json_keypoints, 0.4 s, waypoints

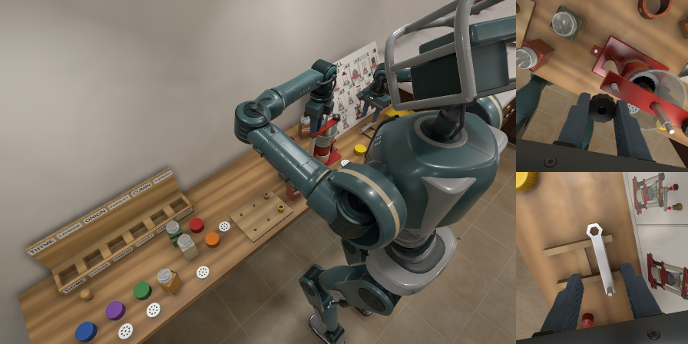R 395 -419 80, -1 0 -100, 100 -4 -1, 43. L 392 -53 234, 0 0 -100, 26 -96 0, 27. Base. Camera -94 574 905, 52 -39 -76, -64 -77 -4
{"right": {"points": [396.1, -419.4, 199.9, 364.1, -418.1, 80.0, 426.8, -420.5, 79.7]}, "left": {"points": [392.4, -53.4, 353.9, 398.1, -75.8, 233.9, 385.7, -30.6, 234.0]}, "base": [0.0, 0.0, 0.000]}

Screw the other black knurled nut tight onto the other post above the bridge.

{"right": {"points": [396.2, -419.3, 199.9, 364.2, -418.1, 80.1, 426.8, -420.4, 79.7]}, "left": {"points": [395.6, -54.7, 352.4, 399.9, -72.4, 232.3, 390.1, -36.6, 232.4]}, "base": [0.0, 0.2, 0.000]}
